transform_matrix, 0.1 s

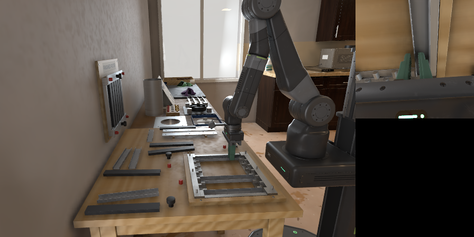R 347 -51 23, 0 0 -100, 0 -100 0, 13. Base. Camera 591 824 464, -2 -96 -29, -100 3 -3
matrix: 1.000 0.004 -0.002 0.347 0.004 -1.000 -0.003 -0.051 -0.002 0.003 -1.000 0.023; gripper: 0.013
base: 0.000 0.000 0.000

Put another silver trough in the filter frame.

matrix: 1.000 0.003 0.000 0.350 0.003 -1.000 -0.003 -0.048 0.000 0.003 -1.000 0.042
